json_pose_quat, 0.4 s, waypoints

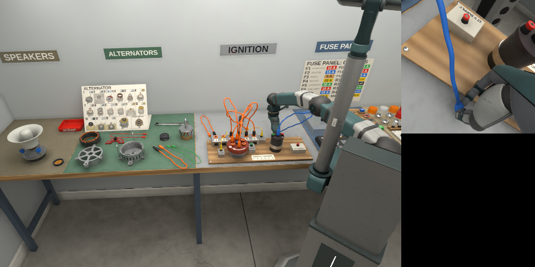R 373 568 893, 42 19 -89, -71 -55 -45, 1, tips 16 36 124, 18 58 125, 7 45 63. Base. Camera -979 8 1895, 61 53 -58, 65 -76 -2
{"arm": {"position": [0.373, 0.568, 0.893], "rotation": [0.182, -0.868, 0.437, -0.149], "gripper": 0.001, "thumb": [0.016, 0.036, 0.124], "index": [0.018, 0.058, 0.125], "middle": [0.007, 0.045, 0.063]}, "base": [0.000, 0.000, 0.000]}

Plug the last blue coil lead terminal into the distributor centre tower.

{"arm": {"position": [0.380, 0.571, 0.892], "rotation": [0.194, -0.859, 0.449, -0.152], "gripper": 0.000, "thumb": [0.018, 0.042, 0.121], "index": [0.017, 0.051, 0.123]}}
